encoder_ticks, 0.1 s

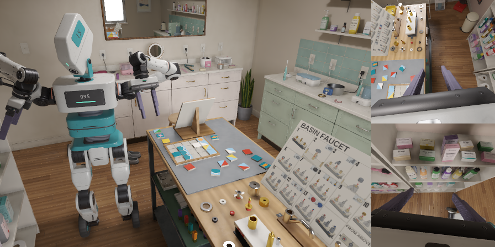R joints 148 23 -133 90 -60 104 -48, 441 -282 337, 0 -50 -87, -100 0 0, 128. L joints 137 55 -102 101 95 -96 57, 501 320 371, 48 13 -87, 26 -97 0, 55. Torso joints 374. Base. Camera 1551 222 850, -87 22 -45, 24 97 1
3736,2310,539,3075,1364,3231,1499,128,3612,2678,882,3199,3134,957,2702,55,374,0,0,2048

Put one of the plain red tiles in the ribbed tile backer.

3735,2308,540,3073,1364,3232,1498,128,3611,2677,882,3197,3134,957,2701,55,374,54,2,2086
